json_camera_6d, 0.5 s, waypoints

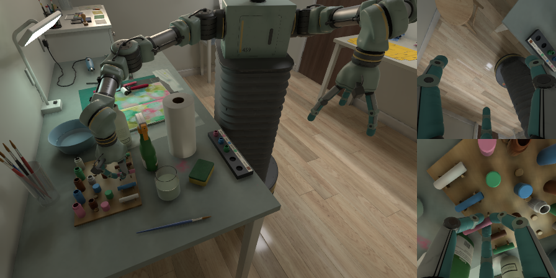R -305 120 799, 0 76 65, -79 -40 47, 12, tips 0 -14 146, 13 7 145, -12 7 146. L 364 -64 638, 0 76 64, -100 4 -4, 142, tips 0 82 147, 71 -41 147, -71 -41 147. Base. Camera 648, 0 -77 -64
{"right": {"position": [-0.305, 0.120, 0.799], "rotation": [-0.618, 0.510, -0.598, -0.786, -0.397, 0.473], "gripper": 0.012, "thumb": [0.000, -0.014, 0.146], "index": [0.013, 0.007, 0.145], "middle": [-0.012, 0.007, 0.146]}, "left": {"position": [0.364, -0.064, 0.638], "rotation": [0.056, 0.643, -0.764, -0.998, 0.038, -0.042], "gripper": 0.142, "thumb": [0.000, 0.082, 0.147], "index": [0.071, -0.041, 0.147], "middle": [-0.071, -0.041, 0.147]}, "base": [0.000, 0.000, 0.000]}

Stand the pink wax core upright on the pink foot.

{"right": {"position": [-0.215, 0.089, 0.694], "rotation": [-0.681, 0.556, -0.477, -0.716, -0.365, 0.595], "gripper": 0.000, "thumb": [0.000, -0.002, 0.140], "index": [0.000, 0.001, 0.138], "middle": [0.001, -0.002, 0.138]}, "left": {"position": [0.349, -0.063, 0.642], "rotation": [0.057, 0.642, -0.764, -0.998, 0.037, -0.043], "gripper": 0.125, "thumb": [0.000, 0.070, 0.147], "index": [0.060, -0.035, 0.147], "middle": [-0.060, -0.035, 0.147]}, "base": [0.000, 0.000, 0.000]}
